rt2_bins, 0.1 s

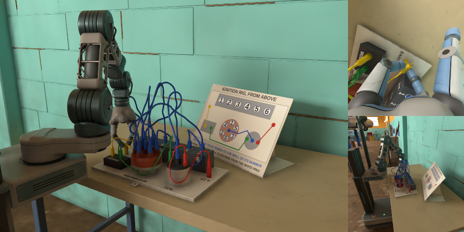R 419 15 51, -1 -3 -100, 99 -17 0, 9, tips 0 -14 158, 118 0 144, 0 15 157, -115 0 146. Base. Camera -455 -994 529, 73 62 -27, 64 -77 -2

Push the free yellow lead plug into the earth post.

0 128 127 128 136 127 128 255 128 128 128 129 128 127 128 128 128 128 128 128 128 128 128
